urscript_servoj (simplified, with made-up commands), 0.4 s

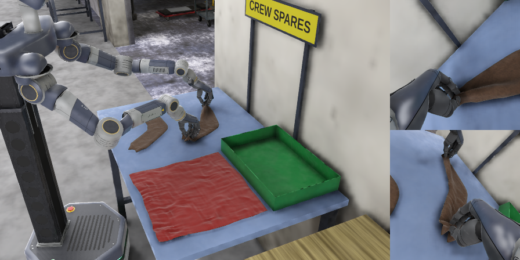R joints 16 60 -75 62 57 -51 -1, 612 1 830, 0 0 -100, 74 68 0, 0, tips 16 43 121, 21 57 124, 4 55 123, -12 54 122, -28 57 109. L joints 30 62 -62 44 38 -52 21, 712 304 831, 0 0 -100, -99 -16 0, 0, tips 16 -42 121, 21 -57 124, 4 -57 123, -12 -56 122, -28 -58 109. Torso joints 569. Base. Camera 605 -1458 1724, 2 86 -51, 100 -4 -2
right: servoj([0.2835, 1.0555, -1.3018, 1.0818, 1.0000, -0.8942, -0.0124])
right: rq_move(255)
right: set_thumb([0.016, 0.043, 0.121])
right: set_index([0.021, 0.057, 0.124])
right: set_middle([0.004, 0.055, 0.123])
right: set_ring([-0.012, 0.054, 0.122])
right: set_little([-0.028, 0.057, 0.109])
left: servoj([0.5251, 1.0852, -1.0763, 0.7704, 0.6679, -0.9085, 0.3733])
left: rq_move(255)
left: set_thumb([0.016, -0.042, 0.121])
left: set_index([0.021, -0.057, 0.124])
left: set_middle([0.004, -0.057, 0.123])
left: set_ring([-0.012, -0.056, 0.122])
left: set_little([-0.028, -0.058, 0.109])
set_torso([0.569])
set_base([0.000, 0.000, 0.0000])

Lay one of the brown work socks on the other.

right: servoj([0.2945, 1.1373, -1.2602, 1.1563, 1.0284, -1.0073, 0.0294])
right: set_thumb([0.019, 0.061, 0.113])
right: set_index([0.020, 0.042, 0.119])
right: set_middle([0.004, 0.050, 0.122])
right: set_ring([-0.012, 0.053, 0.122])
right: set_little([-0.028, 0.055, 0.109])
left: servoj([0.5526, 1.1539, -1.0560, 0.8604, 0.6950, -1.0357, 0.3823])
left: set_thumb([0.018, -0.061, 0.113])
left: set_index([0.020, -0.042, 0.119])
left: set_middle([0.004, -0.051, 0.122])
left: set_ring([-0.012, -0.053, 0.122])
left: set_little([-0.028, -0.054, 0.109])
set_base([0.000, 0.000, 0.0002])
